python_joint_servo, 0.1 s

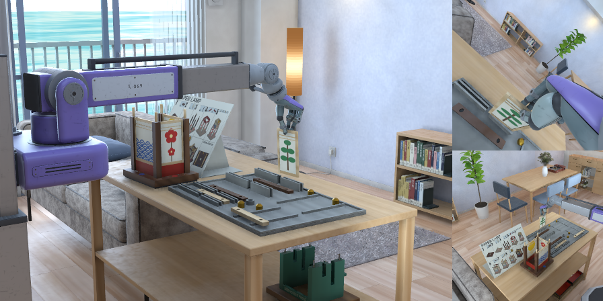R joints -7 90 242 -1 -52 2, 879 108 992, 1 -1 -100, 100 9 1, 2, tips 15 38 122, 24 56 121, 6 54 123, -8 28 66, -16 31 57. Torso joints 696. Base. Camera -508 -1671 1399, 53 82 -21, 84 -54 -1
arm.servo_j([-0.115, 1.567, 0.242, -0.021, -0.915, 0.027])
arm.gripper.move(0.002)
arm.move_thumb(0.015, 0.038, 0.122)
arm.move_index(0.024, 0.056, 0.121)
arm.move_middle(0.006, 0.054, 0.123)
arm.move_ring(-0.008, 0.028, 0.066)
arm.move_little(-0.016, 0.031, 0.057)
torso.move(0.696)
base.move(0.000, 0.000, 0.000)

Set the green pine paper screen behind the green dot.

arm.servo_j([-0.143, 1.612, 0.225, 0.043, -0.949, -0.078])
arm.gripper.move(0.000)
arm.move_thumb(0.015, 0.047, 0.119)
arm.move_index(0.023, 0.053, 0.120)
arm.move_middle(0.006, 0.049, 0.120)
arm.move_ring(-0.008, 0.029, 0.064)
arm.move_little(-0.016, 0.031, 0.058)
